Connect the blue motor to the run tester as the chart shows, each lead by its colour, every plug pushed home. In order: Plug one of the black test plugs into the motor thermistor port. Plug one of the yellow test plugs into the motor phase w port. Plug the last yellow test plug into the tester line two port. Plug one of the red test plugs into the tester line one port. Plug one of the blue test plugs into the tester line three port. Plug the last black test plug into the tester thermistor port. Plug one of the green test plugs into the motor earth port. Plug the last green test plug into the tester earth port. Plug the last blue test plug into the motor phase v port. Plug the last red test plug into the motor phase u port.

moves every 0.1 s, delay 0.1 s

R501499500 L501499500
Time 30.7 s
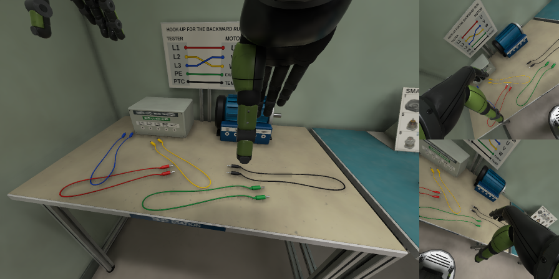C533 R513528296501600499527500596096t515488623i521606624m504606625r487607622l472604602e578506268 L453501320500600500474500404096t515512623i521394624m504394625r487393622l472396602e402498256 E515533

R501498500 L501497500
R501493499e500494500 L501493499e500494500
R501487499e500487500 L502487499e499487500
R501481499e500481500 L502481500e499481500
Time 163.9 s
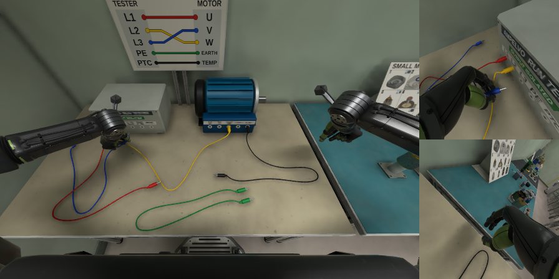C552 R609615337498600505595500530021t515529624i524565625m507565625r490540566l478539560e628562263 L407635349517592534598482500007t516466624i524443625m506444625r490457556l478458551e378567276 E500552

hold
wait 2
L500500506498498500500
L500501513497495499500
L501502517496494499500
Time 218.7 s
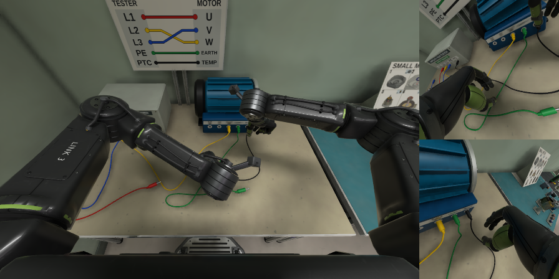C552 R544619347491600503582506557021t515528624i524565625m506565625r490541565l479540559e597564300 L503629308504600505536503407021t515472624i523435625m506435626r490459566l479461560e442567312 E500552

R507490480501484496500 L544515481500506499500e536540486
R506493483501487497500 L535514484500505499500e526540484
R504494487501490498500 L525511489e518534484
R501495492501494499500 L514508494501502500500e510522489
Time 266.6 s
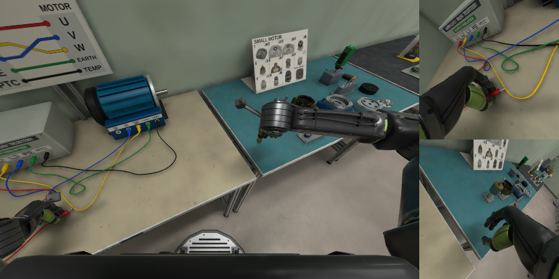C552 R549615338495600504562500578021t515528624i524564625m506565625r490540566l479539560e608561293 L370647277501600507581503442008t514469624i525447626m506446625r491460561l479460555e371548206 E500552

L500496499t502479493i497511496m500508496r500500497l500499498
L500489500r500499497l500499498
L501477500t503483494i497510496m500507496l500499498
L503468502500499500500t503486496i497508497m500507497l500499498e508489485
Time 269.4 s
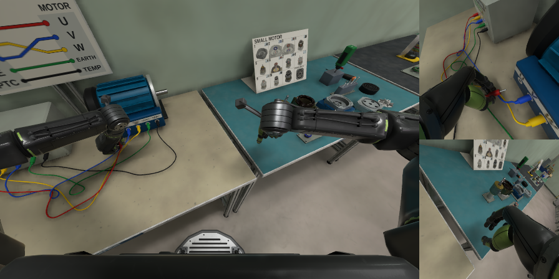C552 R549615338495600504562500578021t515528624i524564625m506565625r490540566l479539560e608561292 L402635344502594535588482543007t514468624i524447626m506445625r490457556l478458551e381567279 E500552

L496500507491495495500
L495500507491495495500
L495499507492495495500
L495499507492495495500
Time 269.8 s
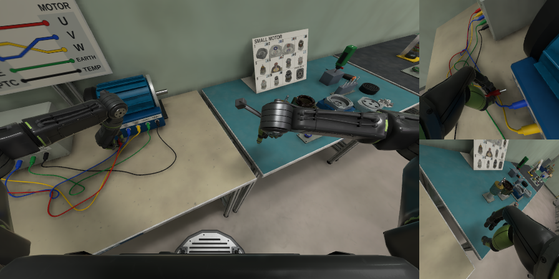C552 R549615337495600504562500578021t515528624i524565625m506565625r490540566l479539560e608561292 L400636347507597522583482552007t514468624i524447626m506445625r490457556l478458551e384567284 E500552

L495500507493495495500
L494500508494496497500
L494499509496497498500
L495498507
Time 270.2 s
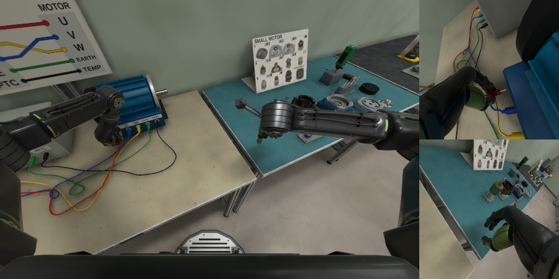C552 R549615337495600504562500578021t515528624i524564625m506565625r490540566l479539560e608561292 L398636351512598513579483559007t514468624i524447626m506445625r490457556l478458551e389568288 E500552

L497498504
L499498502
L499498502
L499499502500500500500
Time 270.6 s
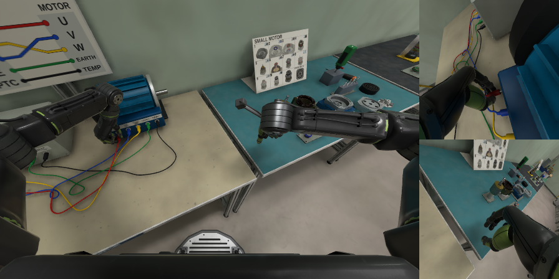C552 R549615337495600504562500578021t515528624i524564625m506565625r490540566l479539560e608561292 L396636353512598512578483560007t514468624i524447626m506445625r490457556l478458551e391568290 E500552

L500499502
L500499501t503485495m500507496
Lt503483495i498510496m500508496
Lt503481494i497511496m500509495
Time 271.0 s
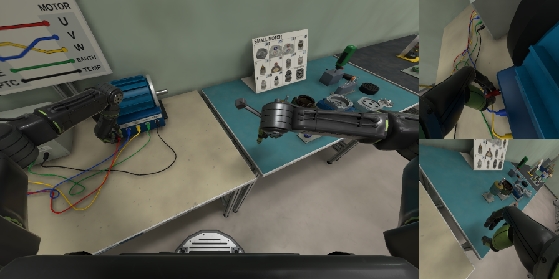C552 R549615338495600504562500578021t515528624i524565625m506565625r490540566l479539560e608561292 L396636354512599512578483560007t514468624i524447626m506445625r490457556l478458551e391568291 E500552

Lt504480493i497511495m499510494
Lm499510495
L501498499
L502498496
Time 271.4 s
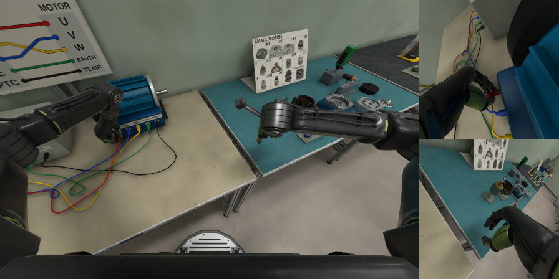C552 R549615338495600504562500578021t515528624i524564625m506565625r490540566l479539560e608561292 L396636354512599512578483560007t513468624i524447626m506445625r490457556l478458551e392568291 E500552

L500499496
L499499496t503487496i498509497m500507496
L498498499
L499498501
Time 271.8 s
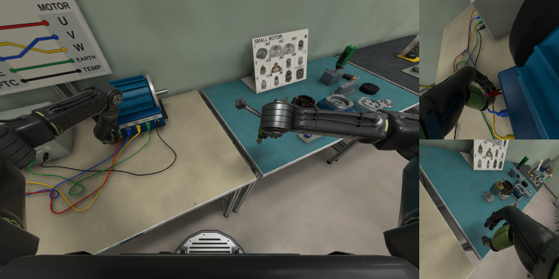C552 R549615337495600504562500578021t515528624i524565625m506565625r490540566l479539560e608561292 L396636352512598512578483560007t514468624i524447626m506445625r490457556l478458551e391568290 E500552

L500499502i498508497
L500499501
Lt504484495i497509496m499508496
Lt504482495i497510496m499509496
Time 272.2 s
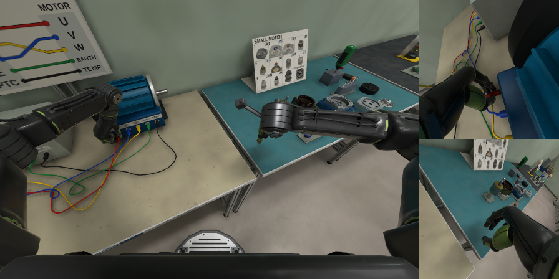C552 R549615338495600504562500578021t515528624i524565625m506565625r490540566l479539560e608561292 L395636353512599512578483560007t513468624i525447626m506445625r490457556l478458551e391568291 E500552

Lt504480494i497511496m499510495
hold
hold
L500498499i496511495
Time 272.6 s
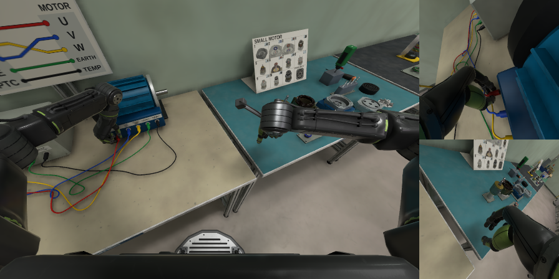C552 R549615338495600504562500578021t515528624i524564625m506565625r490540566l479539560e608561292 L396636353512599512578483560007t513467624i525447626m506445625r490457556l478458551e391568291 E500552

L501498497
L503498497
L503497498t504486496i498509497m500507497
L501497499t504487496
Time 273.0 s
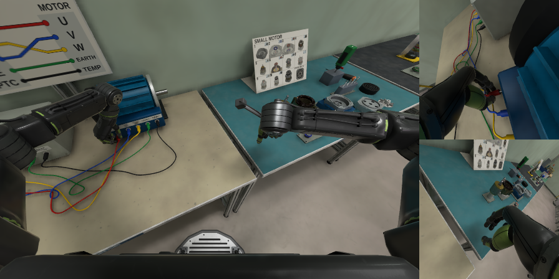C552 R549615337495600504562500578021t515528624i524565625m506565625r490540566l479539560e608561292 L396636353512598512578483560007t514468624i524446626m506445625r490457556l478458551e391568290 E500552

L500498501
L500499502
L500499502
L499498501t504484495i497510496m500508496
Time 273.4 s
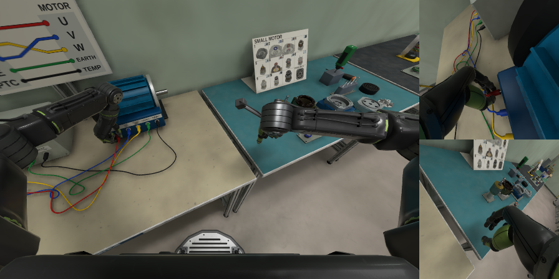C552 R549615337495600504562500578021t515528624i524565625m506565625r490540566l479539560e608561292 L396636353512599512578483560007t514468624i525447626m506445625r490457556l478458551e391568291 E500552

Lt504482494i496511495m499509495
Lt504480493i496512495m499510495
Li496511495
Lt505480493
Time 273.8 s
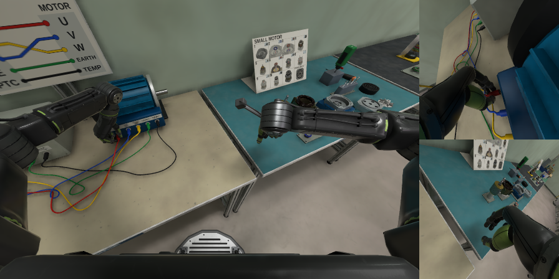C552 R549615338495600504562500578021t515528624i524564625m506565625r490540566l479539560e608561292 L396636354512599512578483560006t513468624i524447626m505445625r490457556l478458551e391568291 E500552

L501499498e500496501
L502499496
L501500496t505484495i498511496m500508496
L500502497t504487496i498510496m500506497
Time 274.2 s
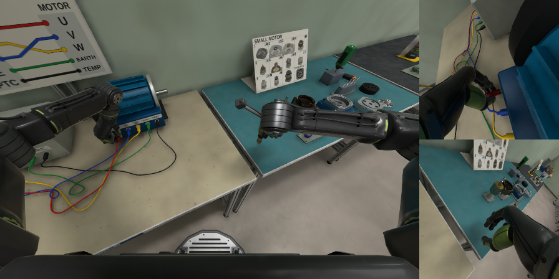C552 R549615337495600504562500578021t515528624i524564625m506565625r490540566l479539560e608561292 L396636353512598512578483560006t514467624i524446626m505445625r490457556l478458551e391567291 E500552

L500502500
L499500501t503487496
L499499502i497509497
hold
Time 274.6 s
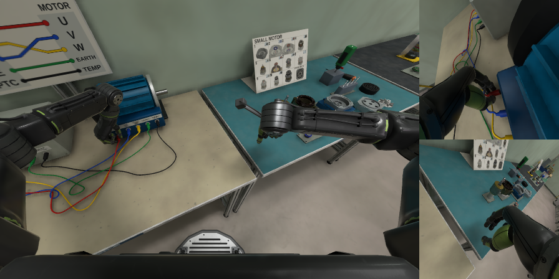C552 R549615337495600504562500578021t515528624i524565625m506565625r490540566l479539560e608561292 L396637353512598512578483560007t514468624i525447626m505445625r490457556l478458551e391567291 E500552

L500499501t504484495i497510496m500507496
Lt504482494i497511495m500508496
Lt505481494i497512495m500509496
hold
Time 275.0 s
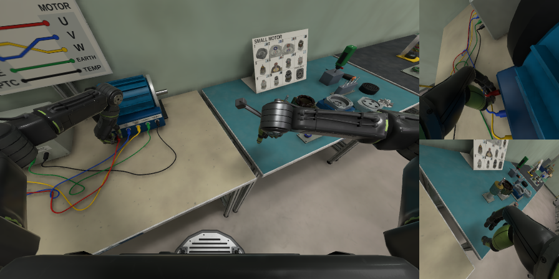C552 R549615338495600504562500578021t515528624i524565625m506565625r490540566l479539560e608561292 L396637353512599512578483560007t513468624i524447626m505445625r490457556l478458551e391568291 E500552

hold
L501498499
L502498497
L503497497
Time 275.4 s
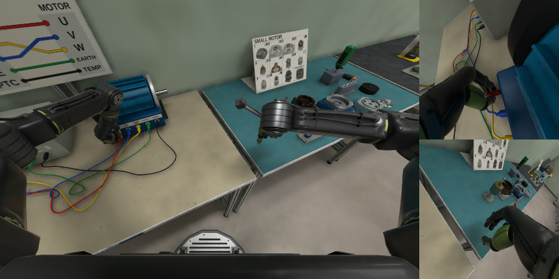C552 R549615338495600504562500578021t515528624i524564625m506565625r490540566l479539560e608561292 L396637353512598512578483560006t514468624i525447626m506446625r490457556l478458551e391568291 E500552

L503496498t503486496i496509496m500506497
L502496500
L500497501
L499498502t503486496
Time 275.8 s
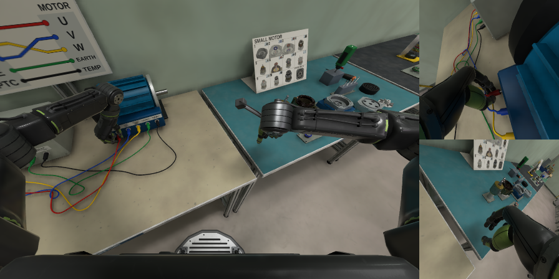C552 R549615337495600504562500578021t515528624i524564625m506565625r490540566l479539560e608561292 L397636353512598512578483560007t514468624i524447626m506446625r490457556l478458551e391567291 E500552

hold
L500499500
L501499500
hold
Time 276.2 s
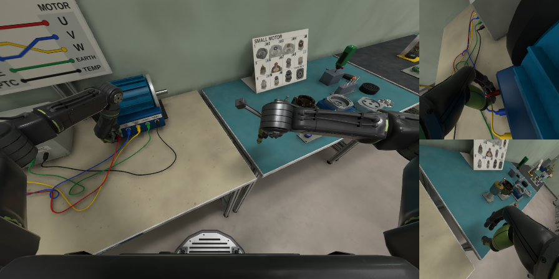C552 R549615337495600504562500578021t515528624i524564625m506565625r490540566l479539560e608561292 L396636354512598512578483560007t514468624i523447626m506446625r490457556l478458551e392567291 E500552

hold
L499498501500502500500
L497498503500504500500t503483494i498510496m500507496
L497498504t503482494i498511496
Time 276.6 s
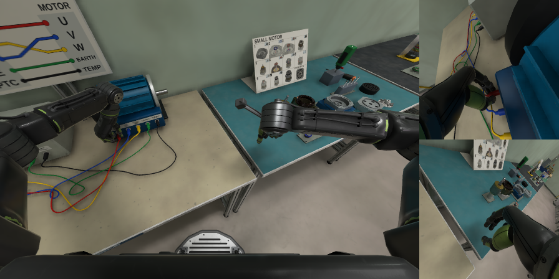C552 R549615337495600504562500578021t515528624i524564625m506565625r490540566l479539560e608561292 L396636354513599512579483558007t514468624i523447626m506446625r490457556l478458551e392567292 E500552

L498499505501500500500t503481494m499508496
Lt504479492i497512495m499510495
Lt504476491i496514494m499511494
L501498500500500500500t504475491
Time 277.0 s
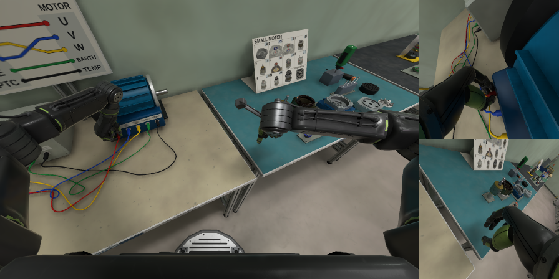C552 R549615338495600504562500578021t515528624i524565625m506565625r490540566l479539560e608561292 L395636356513598512580483558006t514467624i524447626m506445625r490457556l478458551e393567293 E500552

Lt504476491
Lt503481494i498511496m500509496
L501499499501503500500t501494499i499504499m500503499
L502500499502506501500t500501500i500499500m500499500
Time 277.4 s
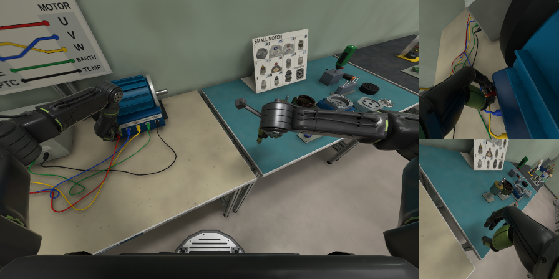C552 R549615338495600504562500578021t515528624i524565625m506565625r490540566l479539560e608561292 L395636356513598512580483557006t514467624i524446626m506445625r490457556l478458551e393567293 E500552

L503501499502511501500t500503500i500497500m499497500
L505502498503514501500t499504499i500496499m500495499
L504501498502510501500
Lt500501500i499499499m500498500
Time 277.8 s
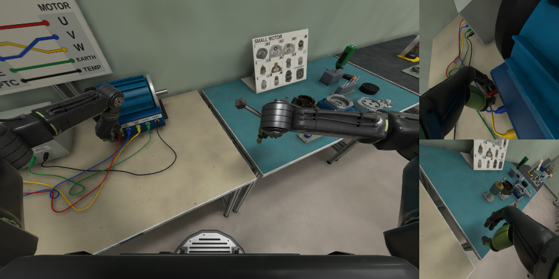C552 R549615337495600504562500578021t515528624i524565625m506565625r490540566l479539560e608561292 L396637356513598513588482543014t514471624i524441626m506441625r490457556l478458551e390567290 E500552

Lt500498500
hold
Lt501495500i500502499m500504500r500503510l501503509
hold
Lt501496500m500504500
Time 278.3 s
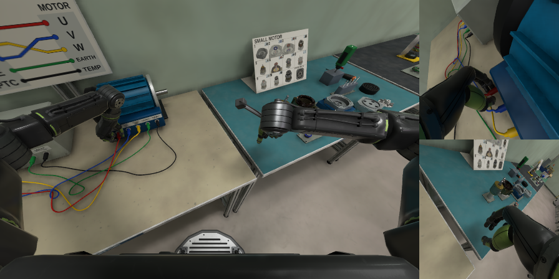C552 R549615337495600504562500578021t515528624i524564625m506565625r490540566l479539560e608561292 L397637356513598513589482542012t514468624i524440626m506442625r490459560l479460555e390567289 E500552

Lt501501500i500501500m500505500
Lt501500500m501500500
L500499499t502488496i499507498m500505497r500500499l500500499
Lt503476491i498512495m499510494r500500497l500500497
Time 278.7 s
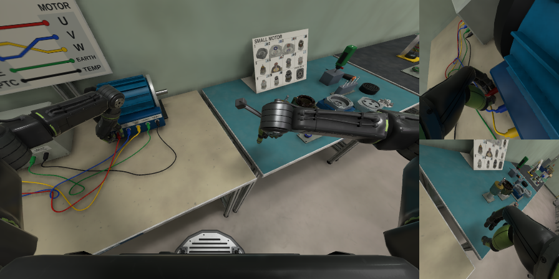C552 R549615337495600504562500578021t515528624i524565625m506565625r490540566l479539560e608561292 L397637356513598513589482542011t515468624i524441626m506444626r490460566l479461560e390567289 E500552

L500498500l501500497
L500497500t503478492r500500497
Lt503478492i497511496m500510495r500500497l501499497
Lt503475489i497513495m500511494
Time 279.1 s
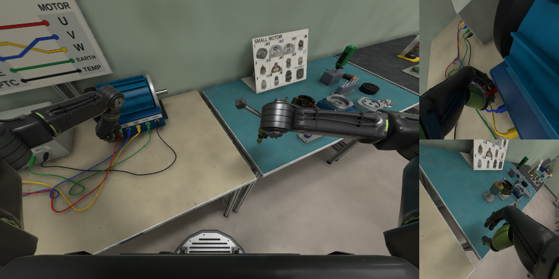C552 R549615337495600504562500578021t515528624i524564625m506565625r490540566l479539560e608561292 L396637356513598513589482542006t515465623i524442625m506445624r490460562l479461557e390567290 E500552

Lt504471487i497515494m499513493r500500497
Lt504469485i497517493m499515492r500500497l500500498
L500498500501499500500t504470486l500500498
L500498502502499500500r500499498l500500498
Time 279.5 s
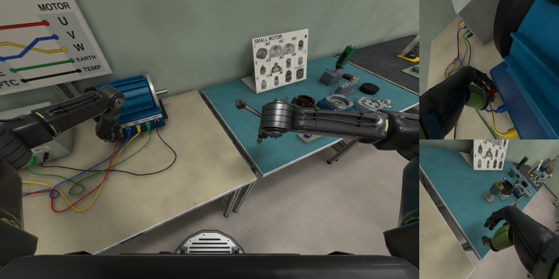C552 R549615337495600504562500578021t515528624i524565625m506565625r490540566l479539560e608561292 L396637356513598513589482542005t514464623i524442625m501446624r490460559l479460554e390567290 E500552

L499498504503499501500m504513493l500499498
L499498505
L499498504t506469486r499499499
hold
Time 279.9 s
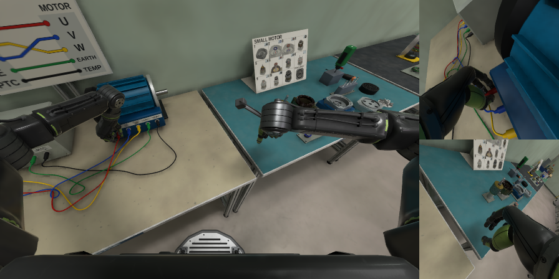C552 R549615338495600504562500578021t515528624i524565625m506565625r490540566l479539560e608561293 L396637357512598515589482543005t513464623i524442625m501446624r491459557l479459552e390568290 E500552

Lr499499499l500499499
hold
L499497504502500501500
L498496506r500499499
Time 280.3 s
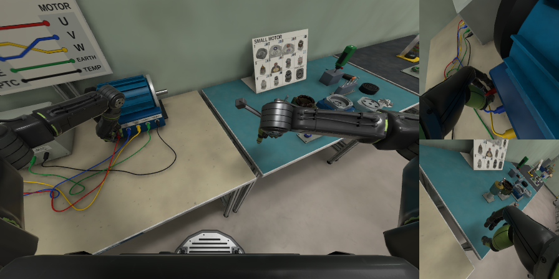C552 R549615338495600504562500578021t515528624i524564625m506565625r490540566l479539560e608561293 L396637357512598515589482543005t513464623i524442625m501446624r490458556l478458551e390568290 E500552

L497497508502500500500
L497497509
L497497508502499500500
L498496506
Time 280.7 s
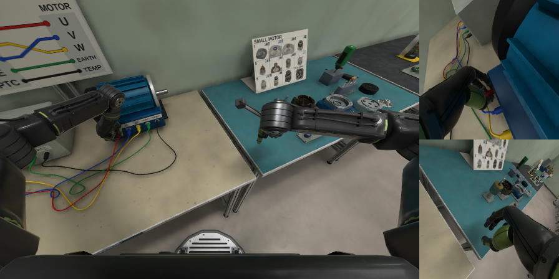C552 R549615338495600504562500578021t515528624i524564625m506565625r490540566l479539560e608561293 L395637359512598516588482543005t512464623i524442625m501446625r490457556l478458551e391568291 E500552

hold
hold
L499496502502502501500
L501496498502503501500
L501497497501503500500
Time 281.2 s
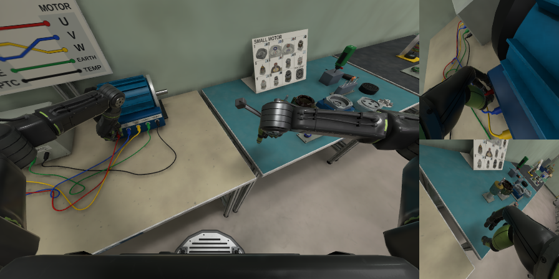C552 R549615338495600504562500578021t515528624i524564625m506565625r490540566l479539560e608561293 L395637359512598516589483543005t512464623i524441625m501446625r490457556l478458551e391568291 E500552

L500497497501502500500
L500496497
L501496497500501500500
hold
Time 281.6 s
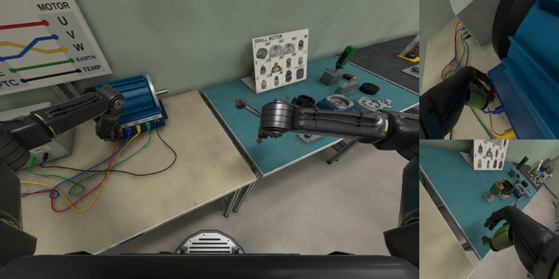C552 R549615337495600504562500578021t515528624i524565625m506565625r490540566l479539560e608561292 L396637357512598517590482540005t513464623i524441625m501446624r490457556l478458551e389567288 E500552

hold
L501498498
hold
hold
hold
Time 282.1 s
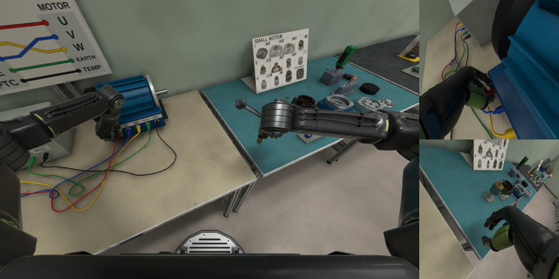C552 R549615337495600504562500578021t515528624i524565625m506565625r490540566l479539560e608561292 L396637357512598517590482539005t514464623i524441625m501447624r490457556l478458551e389567288 E500552

L501498499
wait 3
Li496518493
Lt504474489i497515494m504512494r500500501l500500501
Lt503487495i498506497m505503497r500502503
Lt502502500i499497499m504493500r500502506l501502504
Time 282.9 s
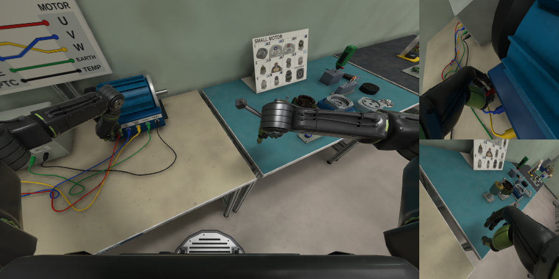C552 R549615337495600504562500578021t515528624i524564625m506565625r490540566l479539560e608561292 L396637357512598516590482539005t514464623i524441626m503446625r490457556l478458551e389567289 E500552

Lt501507501i500495500m502490501r500502508l501502507
L500498499t501508501i500495500m501490501r500501507l501502506
Lt500507501m501493501l500501504
Lt500503500m501498500r500500502
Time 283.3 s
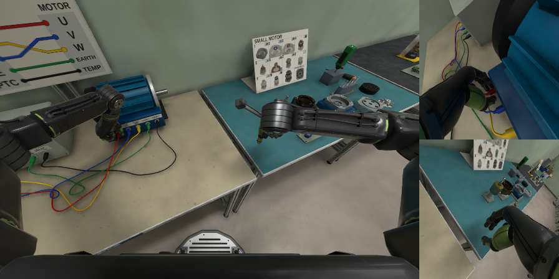C552 R549615337495600504562500578021t515528624i524565625m506565625r490540566l479539560e608561292 L396637357512598516590482539019t515470624i524436625m506436625r490460565l479461558e389567289 E500552

Lt499500500l500500502
L500498499t500499500i500501500m500501500
L500496498
L501486496
L502473492
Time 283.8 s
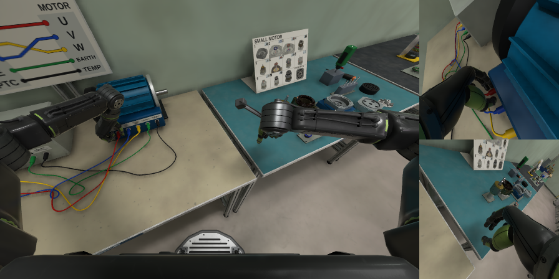C552 R549615337495600504562500578021t515528624i524565625m506565625r490540566l479539560e608561292 L396636357512598516590482539021t515471624i524435625m507435625r490460566l478461560e389567289 E500552

L507468480501502500500
L513471466502504501500
L518473457503506501500
L520474455504507501500
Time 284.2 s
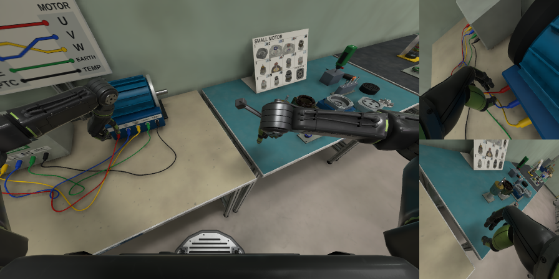C552 R549615337495600504562500578021t515528624i524565625m506565625r490540566l479539560e608561292 L399625349512598518591482536021t515471624i524436625m507435626r490460566l478461560e382563282 E500552

R501499499 L520475455503507501500e483489475
L520475456502506501500
L518477461502506501500
L515482469502505500500
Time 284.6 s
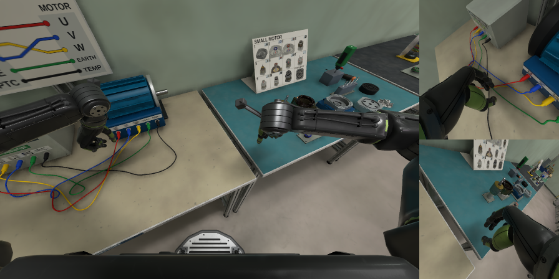C552 R549615338495600504562500578021t515528624i524564625m506565625r490540566l479539560e608561292 L407614331512597522595482526021t515471624i524436625m507435626r490460566l478461560e375559271 E500552

L510488479501503500500
L505494489
L503497496
L502498498
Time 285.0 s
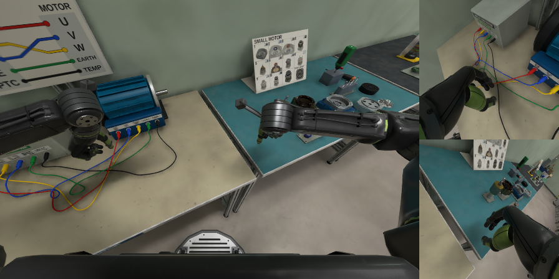C552 R549615338495600504562500578021t515528624i524564625m506565625r490540566l479539560e608561292 L411609321512596524596482521021t515471624i524436625m507435626r490460566l478461560e373558267 E500552

hold
hold
hold
hold
